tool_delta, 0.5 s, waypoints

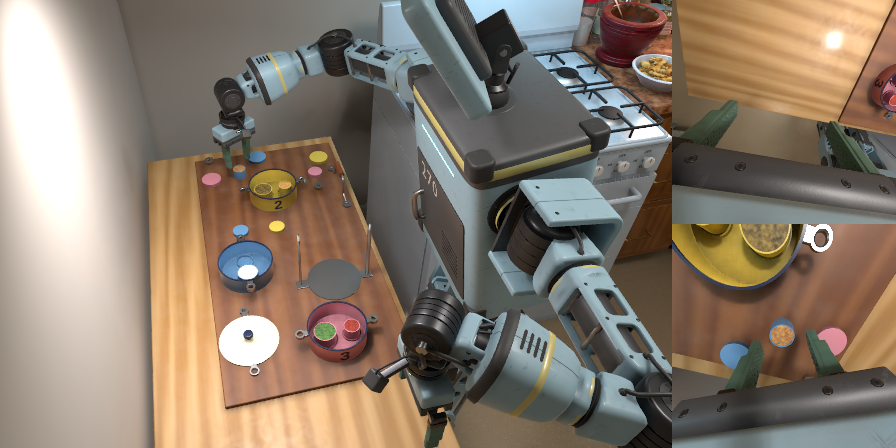R -277 1016 1334, -1 100 -1, -70 -1 -71, 54. L 132 830 463, 1 100 0, -23 0 97, 110. Base. Camera 1097, 0 69 72, 100 0 0

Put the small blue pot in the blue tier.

R492496501501499500500 L500500500500500500500 B500500500
